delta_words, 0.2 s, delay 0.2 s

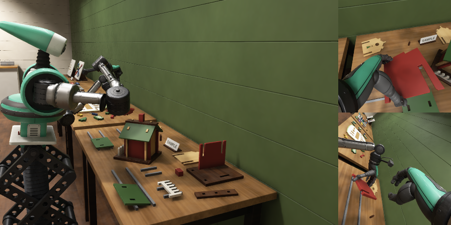R -288 209 1603, 34 82 46, -6 -47 88, 28, tips 15 25 125, 24 68 125, 6 68 125, -10 40 66, -22 39 59. L -303 401 1733, 4 84 -54, -78 -31 -54, 96, tips 15 22 117, 21 -114 119, 4 -116 120, -12 -119 114, -28 -106 101. Base. Camera 576, 0 23 97, 100 -2 0

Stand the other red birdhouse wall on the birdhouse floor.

R right 0 open 1t500499500i500500500m500500500r500500500l500500499 L right 29 up 35 near 34 tipnear 17 ccw 2t497489503i499512504m500508502r501504502l500500500 B500500500
